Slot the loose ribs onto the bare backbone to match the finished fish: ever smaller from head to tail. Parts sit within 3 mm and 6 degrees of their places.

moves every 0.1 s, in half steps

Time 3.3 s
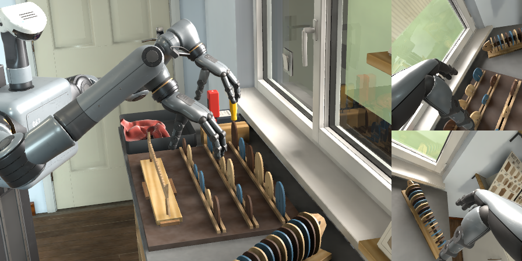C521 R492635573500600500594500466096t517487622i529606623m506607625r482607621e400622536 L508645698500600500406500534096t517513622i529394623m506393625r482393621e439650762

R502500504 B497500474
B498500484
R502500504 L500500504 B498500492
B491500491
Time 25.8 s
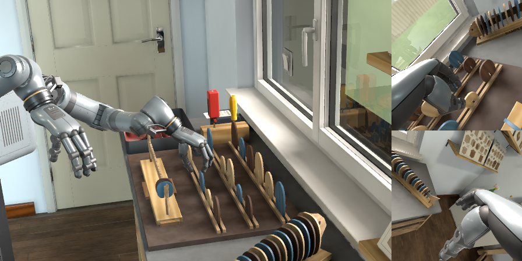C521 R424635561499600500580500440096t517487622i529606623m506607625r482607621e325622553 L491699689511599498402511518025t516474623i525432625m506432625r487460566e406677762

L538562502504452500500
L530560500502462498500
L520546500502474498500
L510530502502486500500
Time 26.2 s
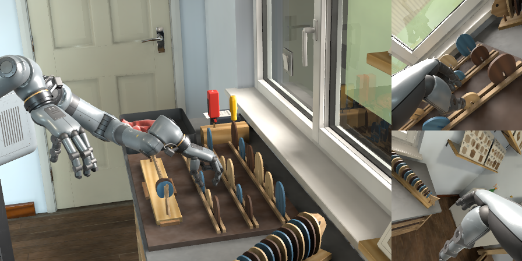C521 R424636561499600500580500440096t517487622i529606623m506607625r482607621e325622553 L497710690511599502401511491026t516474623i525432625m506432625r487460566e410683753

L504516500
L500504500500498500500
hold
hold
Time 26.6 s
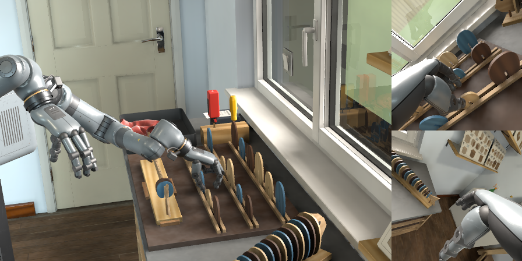C521 R424635561499600500580500440096t517487622i529606623m506607625r482607621e325622553 L498713690511599503402511486026t516474623i525432625m506432625r487460566e410683752

L498512502t500497500i500502500m500503500
L498524502502498500500t500495500i500505500m500505500
L500528500m500505500
L500524500t500496500i500505500m500505500
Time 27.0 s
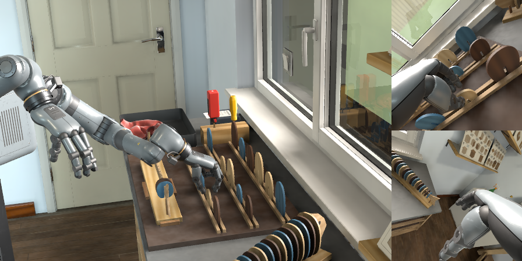C521 R424635561499600500580500440096t517487622i529606623m506607625r482607621e325622553 L498717690511599504402512485018t516470623i525436625m506436625r487460566e409684752

L498514500t500496500i500505500m500505500
L500504500t500496500i500505500m500505500
Lt500496500i500505500m500505500
L500500500t500496500i500505500m500505500
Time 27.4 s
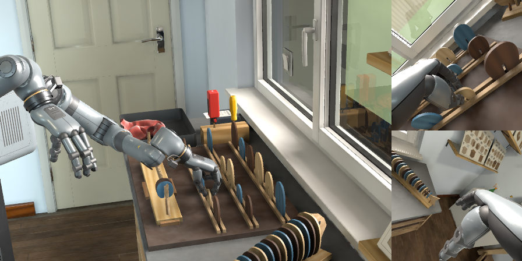C521 R424635561499600500580500440096t517487622i529606623m506607625r482607621e325622553 L498719690511599504402512486008t516466623i525441625m506442625r487460566e409685751

Lt500496500i500505500m500505500
L500498500t500496500i499505500m500505500
L500486500t501493498i500503499m500503498
L500468500t503479491i499510495m500509494r500499498
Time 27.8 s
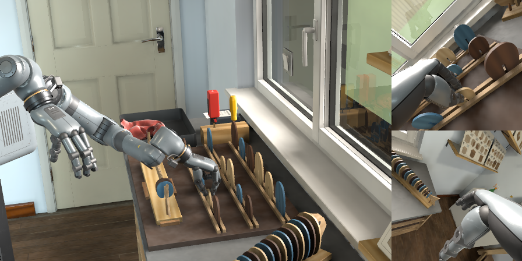C521 R424636561499600500580500440096t517487622i529606623m506607625r482607621e325622553 L498718690511599504402512485003t516465624i524445625m506446625r487460566e409685751

L498440500500502500500t505466482i499516491m500515490r500500497
L494418502500506500500t506463480i498519491m500517490
L486406502500514500500m500517490r500500497e514472520
L478402502500524500500t506465481r500500497e510466528
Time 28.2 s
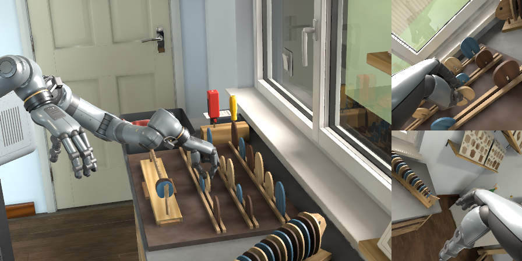C521 R424636561499600500580500440096t517487622i529606623m506607625r482607621e325622553 L497702690512599503401512491000t516461623i524445624m506446624r487460563e411681754

L470408502500536500500
L462418500500548500500i498520490r500500497
L458444502500552500500
L456470502498554500500
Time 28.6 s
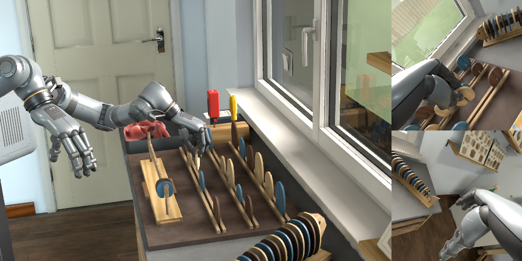C521 R424635561499600500580500440096t517487622i529606623m506607625r482607621e325622553 L489685690512599500403512523000t516461623i524445624m506446624r487460560e408675761

L456488500498556500500r500499498
L458496500498556500500
L458500502498554500500
L456502502498554500500r500499498
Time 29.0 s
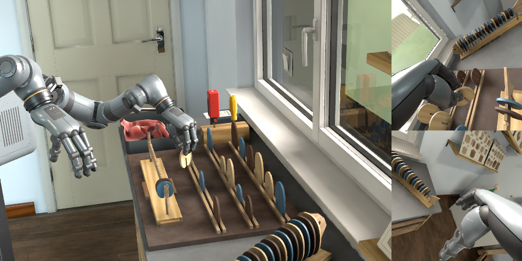C521 R424636561499600500580500440096t517487622i529606623m506607625r482607621e325622553 L480683690511599494421513561000t516461623i524445624m506446624r487459558e400675767

L456502500500554500500
L458500500500554500500
L458502500498556500500
L458510502498554500500
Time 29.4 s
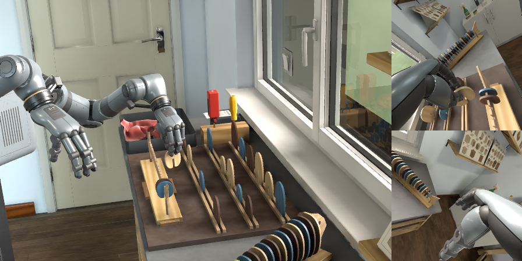C521 R424636561499600500580500440096t517487622i529606623m506607625r482607621e325622553 L470683690509599489453514587000t516461623i524445624m506446624r487458556e395675770

L462524502500548500500
L468534500500542502500
L478532500500530502500
L488522500500518500500
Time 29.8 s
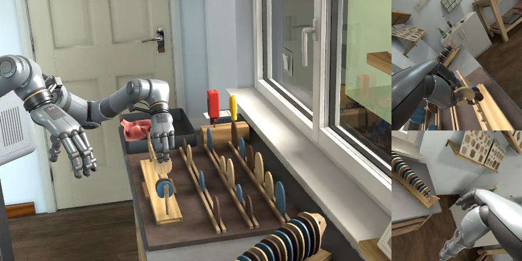C521 R424635561499600500580500440096t517487622i529606623m506607625r482607621e325622553 L463689690505599487482514597000t516461623i524445624m506446624r487458556e393676770

L494512500500508502500
L498504500500502502500
hold
hold
L500502502500502502500
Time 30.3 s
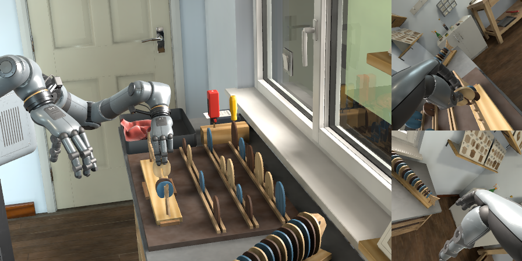C521 R424636561499600500580500440096t517487622i529606623m506607625r482607621e325622553 L462690690504599487485514598000t516461623i524445624m506446624r487458556e393677770

L502508504498504504500
L502520504498504504500
L502532502e492500502
L500538500
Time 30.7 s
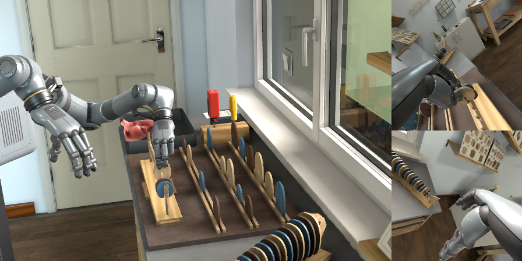C521 R424635561499600500580500440096t517487622i529606623m506607625r482607621e325622553 L462695691501599486487514598000t516461623i524445624m506446624r486458556e393677769

L500538500
L500530500
L500518500
hold
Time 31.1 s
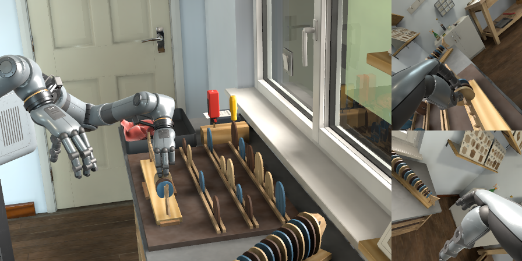C521 R424636561499600500580500440096t517487622i529606623m506607625r482607621e325622553 L462701691501599486487514598000t516461623i524445624m506446624r486458556e391678769

hold
hold
L498502500t502481493i499510496m500509496
L500504500t501500500i500501500m500501500
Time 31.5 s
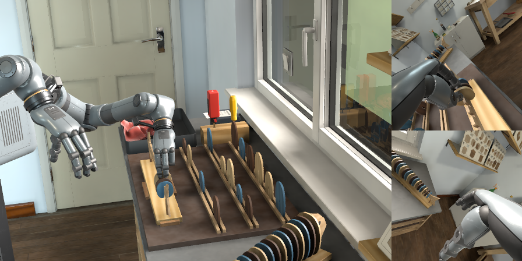C521 R424636561499600500580500440096t517487622i529606623m506607625r482607621e325622553 L462702691501599486487514598000t516462623i524445624m506446624r487458556e391678769

Lt500501500i500499500m500499500
L500500500t500501500i500498500m500498500
L498498500t500501499i500498499m500498499
L498496502t500502500i500497500m500497500
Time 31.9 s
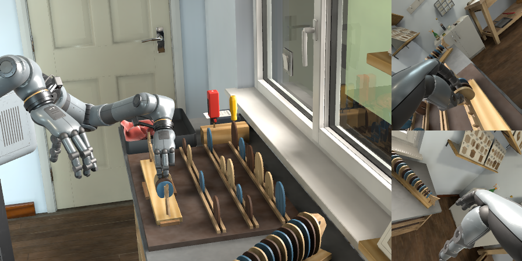C521 R424636561499600500580500440096t517487622i529606623m506607625r482607621e325622553 L462702691501599486487514598005t517465623i524443624m506443624r487458556e390678769

L500492504t500503500i500497500m500497500
L500490504t500502500m500497500r500500501
L498492502m500498500r500501504
Li500499500r500501505
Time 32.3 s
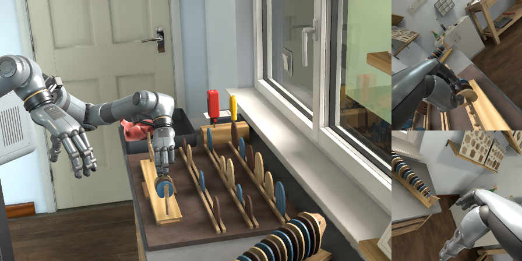C521 R424636561499600500580500440096t517487622i529606623m506607625r482607621e325622553 L462700692501599486487514598010t516467623i525440625m506440624r487459558e390678770

Lm500499500r500501505
Lr500501506
L502498500t500504500i500496500m500496500r500501505
L502488500500498500500t500508500i501493500m500492500
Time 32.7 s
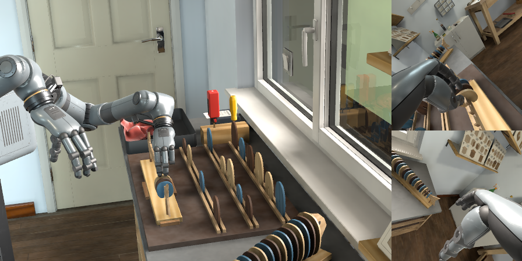C521 R424636561499600500580500440096t517487622i529606623m506607625r482607621e325622553 L462700692501599486487514598014t516468623i525438624m506438624r487460565e391678770

L506476500500494500500r500500502
L518466502500486500500t500505500
L532464502502476500500i500498500
L548476502502462500500
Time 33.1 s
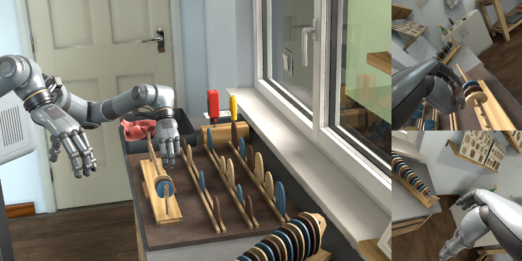C521 R424635561499600500580500440096t517487622i529606623m506607625r482607621e325622553 L468693692503599487473513595026t516475623i525432625m506432624r487460566e393676770

L562492504502452500500t500500501
L570498504502446500500
L572500504502444500500
L572500502500444500500
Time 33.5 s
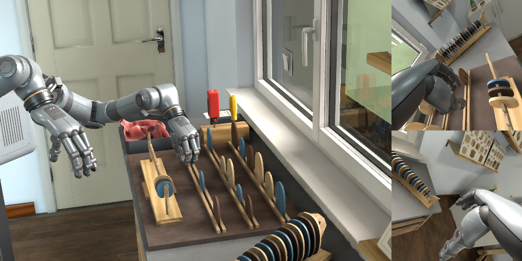C521 R424635561499600500580500440096t517487622i529606623m506607625r482607621e325622553 L483692693507599491438512577026t516475624i525432625m506432624r487460566e398675768

L572500502502444498500
L572502504502444498500
L574504504502444498500
L574512502502444500500
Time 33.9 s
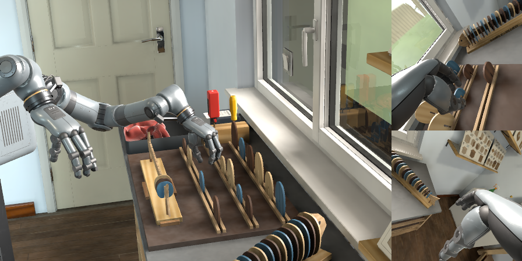C521 R424635561499600500580500440096t517487622i529606623m506607625r482607621e325622553 L499693694510599495412511546026t516474624i525432625m506432624r487460567e406676762

L574524502502444500500
L574544502502442498500
L572562502504444498500
L564570500504450500500
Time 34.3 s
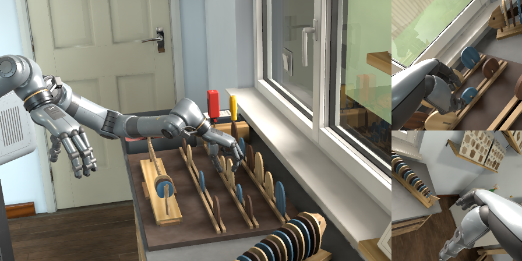C521 R424635561499600500580500440096t517487622i529606623m506607625r482607621e325622553 L515703694511599502401511506026t516474624i525432625m506432624r487460567e415680751

L556568500502458500500
L540552500502470498500
L522532500502480498500
L508516500
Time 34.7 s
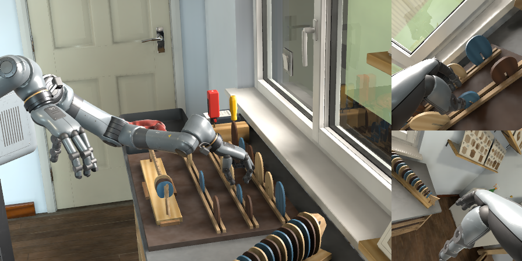C521 R424636561499600500580500440096t517487622i529606623m506607625r482607621e325622553 L523713695511599505402511486026t516474624i525432625m506432624r487460567e420682740

L502506500
hold
hold
L500510502t500497500i500502500m500502500
L500520504498502500500t500494500i500504500m500504500
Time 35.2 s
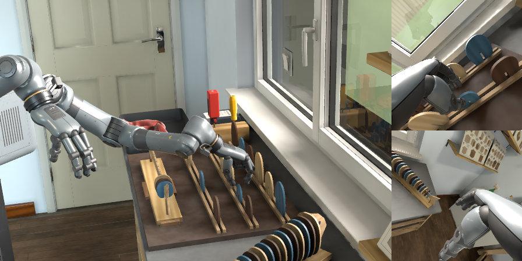C521 R424636561499600500580500440096t517487622i529606623m506607625r482607621e325622553 L523714695511599505402512486025t516474624i525432625m506432624r487460567e420683740

L500526504i500504500
L500522502t500495500i500505500m500504500
L500512500t500495500i500505500m500504500
Lt500495500i500505500m500504500
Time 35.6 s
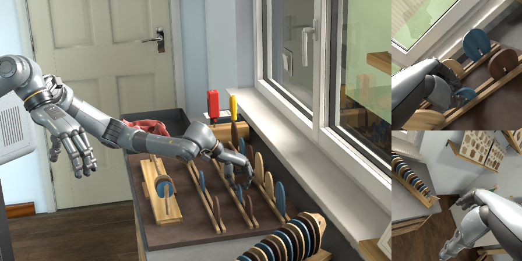C521 R424636561499600500580500440096t517487622i529606623m506607625r482607621e325622553 L523718695511599504402511486014t516467624i525438625m506437624r487460567e419684740

Lt500495500i500505500m500504500
L498500500t500495500i500505500m500504500
Lt500495500i500505500m500504500
L500498500t500498500i500502500m500504500
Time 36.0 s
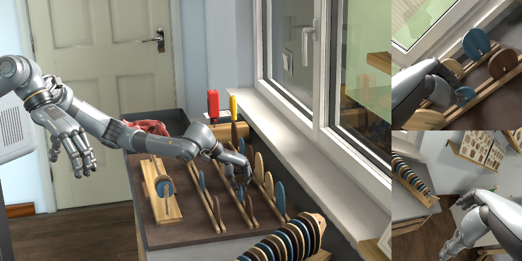C521 R424636561499600500580500440096t517487622i529606623m506607625r482607621e325622553 L523718695511599504402511487004t516463624i524442625m506442624r487460567e419684740

L500486500t500500499i500500499m500504500
L500470500t501496499i500503499m500500499
L492442500500506500500t502481494i499510497m500505497r500500499
L480416502500514500500t504468486i499516494m500511494r500500497
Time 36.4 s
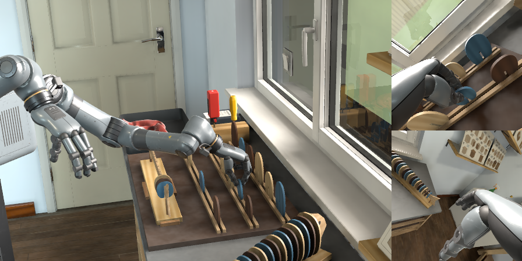C521 R424636561499600500580500440096t517487622i529606623m506607625r482607621e325622553 L522711695511599504401511488002t517462624i524443625m506443624r487460566e420683741

L462404502500526500500t506460478i498521490m500517490
L448402502500536500500m500518490r500500497
L434408502500546500500t507463479i498521490r500500497
L426416502500554500500r500500497
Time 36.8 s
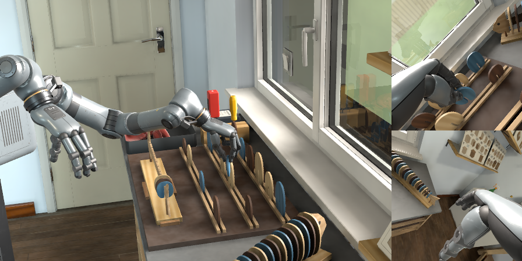C521 R424636561499600500580500440096t517487622i529606623m506607625r482607621e325622553 L514693695512599501401512509000t515459623i524444625m506443624r487460563e416678751

L424440502500556500500r500500497
L424466502498556500500
L424488502498556500500r500499497
L424498502500556502500
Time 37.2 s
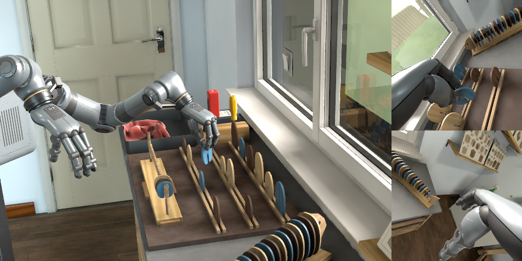C521 R424636561499600500580500440096t517487622i529606623m506607625r482607621e325622553 L495681695512599495416513552000t515459623i524444625m506443624r487459559e407677761

L424500502500556502500
L424500502498556500500r500499498
L424502502498556500500
L426502502500556502500
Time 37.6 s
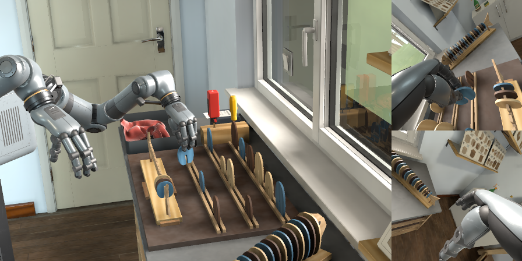C521 R424636561499600500580500440096t517487622i529606623m506607625r482607621e325622553 L479681696510599491444513582000t515459623i524444625m506443624r487458557e398678766

L428506500500554502500
L432512500498550500500
L444524502498542502500
L460534502500530502500
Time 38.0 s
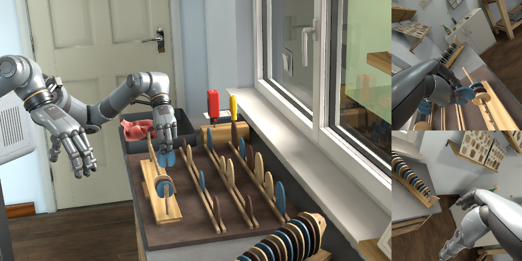C521 R424636561499600500580500440096t517487622i529606623m506607625r482607621e325622553 L464684696506599487477513596000t515459623i524444625m506443624r487458556e392680767

L478532500500518502500
L492524500
L498514500
hold
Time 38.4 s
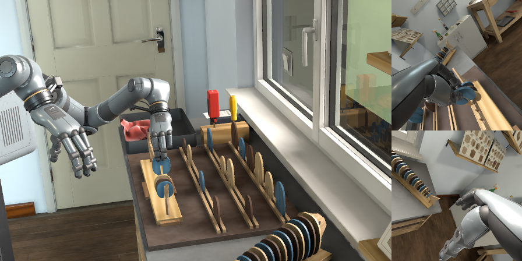C521 R424636561499600500580500440096t517487622i529606623m506607625r482607621e325622553 L461689696504599487485513598000t515459623i524444625m506443624r487458556e390681767

hold
hold
L500502502502492504500
L500508504502486506500
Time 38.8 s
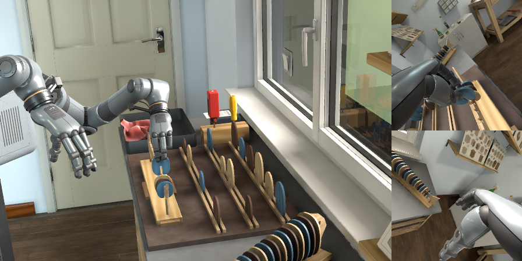C521 R424636561499600500580500440096t517487622i529606623m506607625r482607621e325622553 L461690696502599488481512597000t515459623i524444625m506443624r487458556e390681767

L500520502502490504500t509463479r500499500
L500532500
L502538500
L500540500
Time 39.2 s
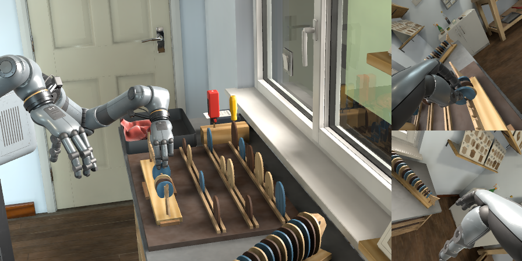C521 R424636561499600500580500440096t517487622i529606623m506607625r482607621e325622553 L461697696502599489478511597000t516459623i524444625m506443624r486457556e387682767

L500530500
L498518500
L500508500
hold
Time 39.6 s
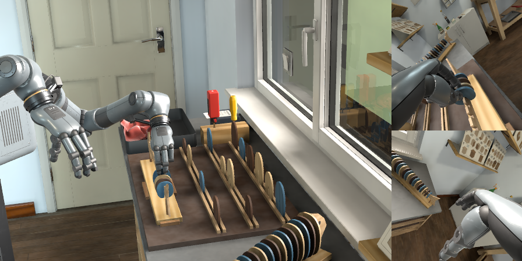C521 R424635561499600500580500440096t517487622i529606623m506607625r482607621e325622553 L461701696502599489478511597000t516459623i524444625m506443624r486457556e385683767

hold
L500502500t506471486i499517493m500514493
L500504500t502490497i500506498m500505498
Lt500501500i500499500m500499500
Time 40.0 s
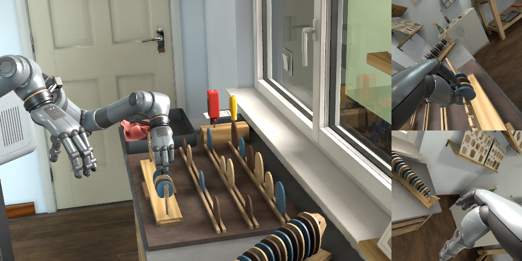C521 R424636561499600500580500440096t517487622i529606623m506607625r482607621e325622553 L461701697502599489478511597001t516461624i524443625m506443624r486457556e385683767

Lt500501500i500499500m500499500
L498498500t500501500i500498500m500498500
L498496502t500501500i500498500m500498500
L500492504t500505499i500496499m500495499r500501502
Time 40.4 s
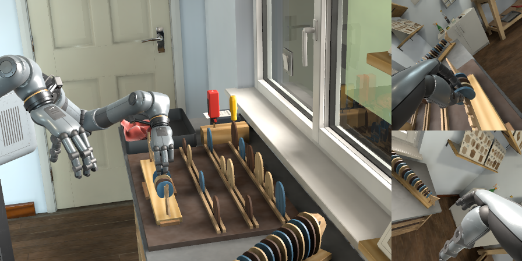C521 R424636561499600500580500440096t517487622i529606623m506607625r482607621e325622553 L461701697502599489478511597006t516463624i525441625m506440624r486457556e385683767

L500490504t500506499m500495500r500501505
L500492502t501504500i500499500m500497501r500501505
Lm500501501r500501505
Lr500501505
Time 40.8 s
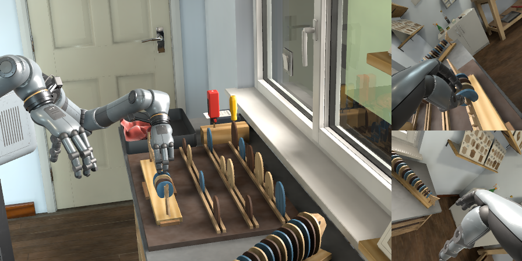C521 R424636561499600500580500440096t517487622i529606623m506607625r482607621e325622553 L461700697502599489478511597013t517468624i525439625m506437625r487459562e385683767

Lr500501505
Lt500502500i500498500m500499500
L498490500t500507500i501493500m500493500
L500482502500498500500
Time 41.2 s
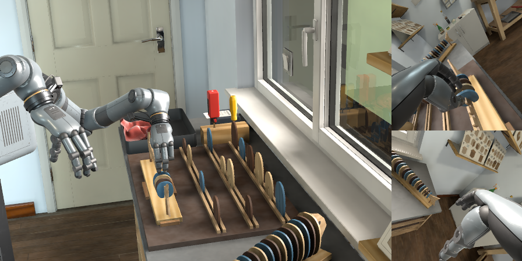C521 R424636561499600500580500440096t517487622i529606623m506607625r482607621e325622553 L461698697502599489478511597019t517471624i525435625m506435625r487459566e385682767

L502480514500494500500m500495500
L504484532500486500500
L508490562500474500500
L513498592500462500500
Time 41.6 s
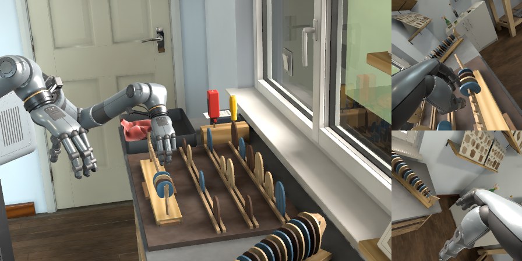C521 R424636561499600500580500440096t517487622i529606623m506607625r482607621e325622553 L463695707504599489464511593026t517474624i525432625m506432625r487459566e381682769

L515502614502454500500
L517502628502448500500
L521502634502444500500
L521502634502444500500
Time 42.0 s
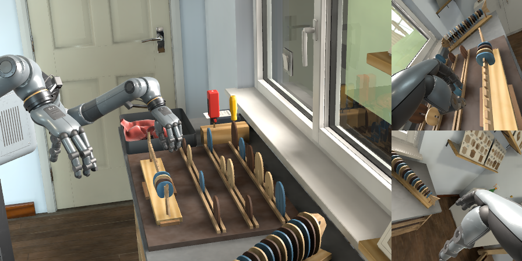C521 R424635561499600500580500440096t517487622i529606623m506607625r482607621e325622553 L466695736508599492431511571026t517474624i525432625m506432625r487459566e368682770

L521502634504444500500
L521502636504444500500
L521504634502444500500
L521510634502444498500
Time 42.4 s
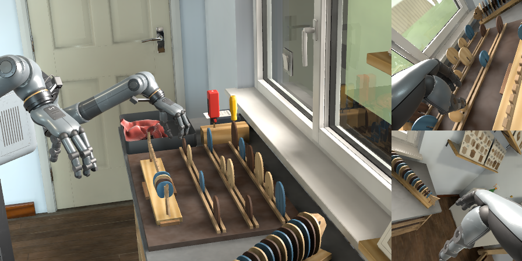C521 R424635561499600500580500440096t517487622i529606623m506607625r482607621e325622553 L471696766510599497407510536026t517474624i525432625m506432625r487459566e362682770

L521526634504442498500
L523544630504444500500
L521556618504450500500
L519558602504456500500
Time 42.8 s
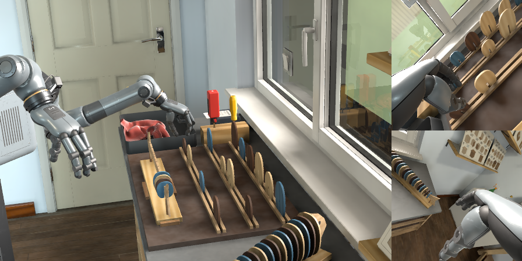C521 R424635561499600500580500440096t517487622i529606623m506607625r482607621e325622553 L475705793510599503401510498026t517474624i525432625m506432625r487459566e364684768

L512548572502468500500
L508530540502482498500
L504514516502492498500
L502504504
